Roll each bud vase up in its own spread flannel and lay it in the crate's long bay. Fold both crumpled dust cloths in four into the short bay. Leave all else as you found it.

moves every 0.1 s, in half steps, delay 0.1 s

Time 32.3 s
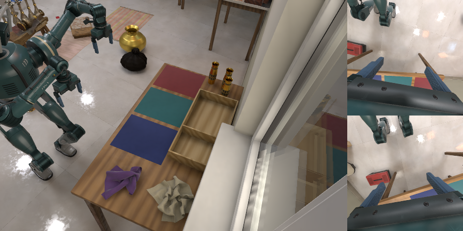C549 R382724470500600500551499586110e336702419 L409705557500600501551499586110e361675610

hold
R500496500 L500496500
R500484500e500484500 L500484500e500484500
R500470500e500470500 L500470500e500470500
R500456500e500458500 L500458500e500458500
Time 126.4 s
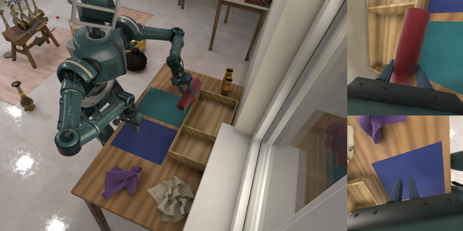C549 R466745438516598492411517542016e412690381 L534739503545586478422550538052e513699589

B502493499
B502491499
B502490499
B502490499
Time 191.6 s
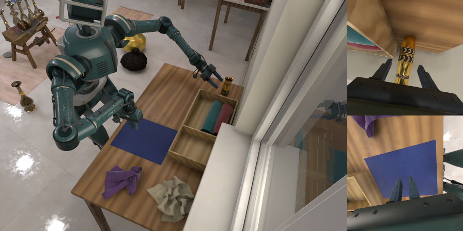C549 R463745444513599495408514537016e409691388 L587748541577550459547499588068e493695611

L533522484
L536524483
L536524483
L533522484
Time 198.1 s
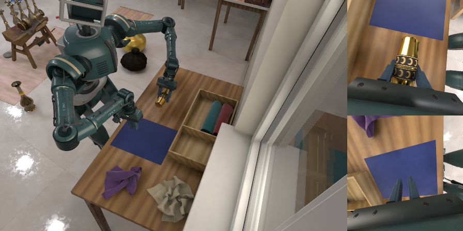C549 R463745444513599495408514537016e409690388 L497757507481587454407500537048e499692603

hold
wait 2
B500498500
B500494500
B500488500
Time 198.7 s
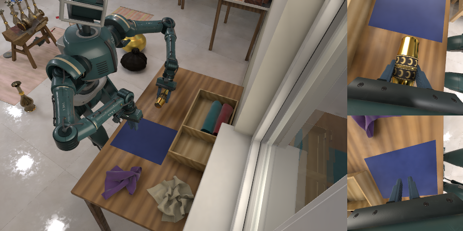C549 R463745443513599495408514537016e408690387 L497757506481586453407500537048e498692602

B500484500
B500480500
B499476499
B499472499
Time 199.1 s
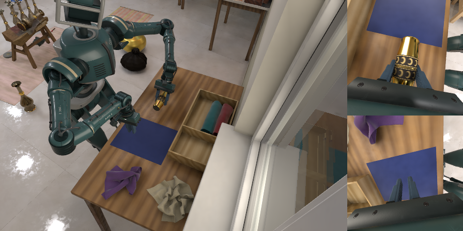C549 R460745437513599495408514537016e405690379 L494757499481586453407500537048e495692595

B499469500
B500467500
B500465499
B499463499
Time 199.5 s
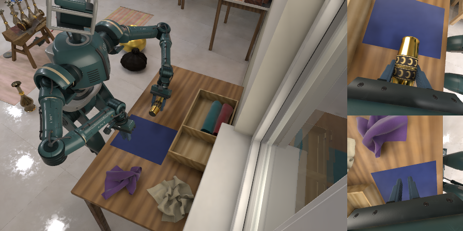C549 R455745424513599495408514537016e399690366 L489757486481586453407500537048e490692582

B499462500
B499463500
B500463499
B500463499
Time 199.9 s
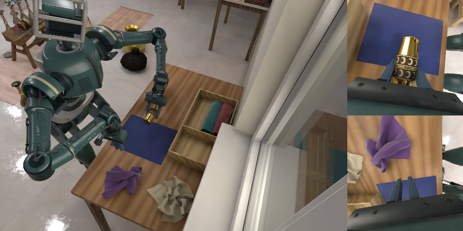C549 R449745411513599495408514537016e394690355 L483757473481586453407500537048e485692570

B500464500
B499466500
B499468499
B499472499
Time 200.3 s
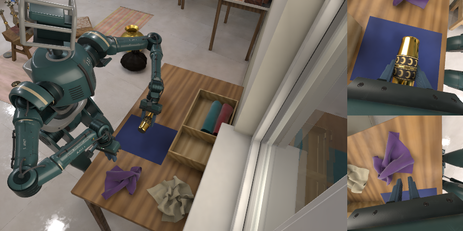C549 R442745395513599495408514537016e387690337 L476757457481586453407500538048e478692553

B500475500
B500479500
B500483500
B500487500
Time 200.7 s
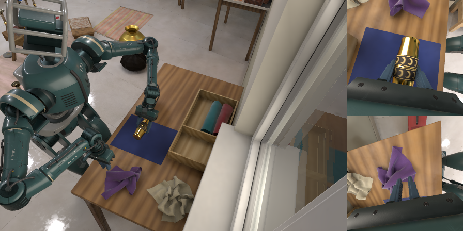C549 R438745385513599495408514537016e383690329 L472757448481586453407500538048e474692544

B500492500
hold
hold
hold
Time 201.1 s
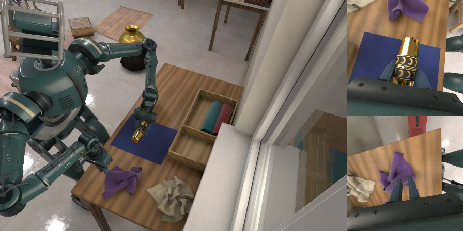C549 R437745383513599495408514537016e382690327 L471757445481586453407500538048e473692542

hold
hold
L500502500
L500506500
L502514501
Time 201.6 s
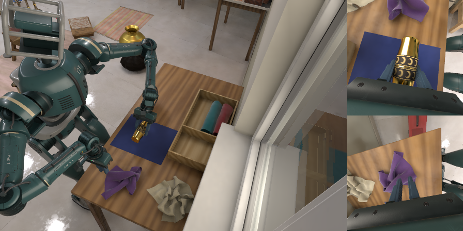C549 R437745383513599495408514537016e382690327 L471758445481586453407500538048e474692542

L502522501
L502528501
L502532501
L504530501
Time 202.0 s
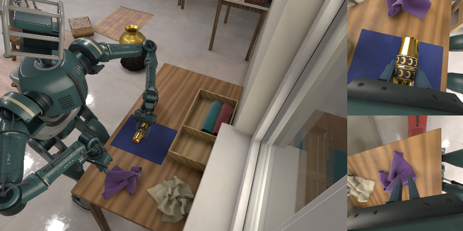C549 R437745383513599495408514537016e382690327 L472762445481586453407500538048e474694541

L502524501
L502516501
L500508500
L499504502
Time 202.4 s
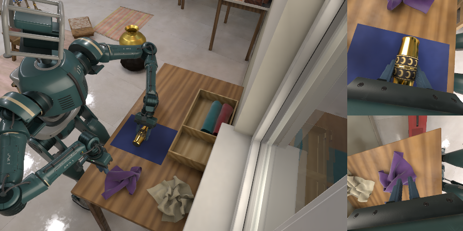C549 R437745383513599495408514537016e382690327 L472768445481586453407500538048e473697540

hold
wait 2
L500500500
L502502501
L500506500
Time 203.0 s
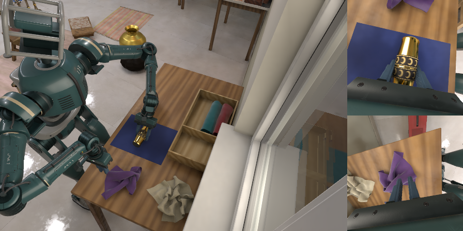C549 R437745383513599495408514537016e382690327 L472768445481586453407500538048e473697540

L500508500502498501500
L500508500
L500506500
L500506500
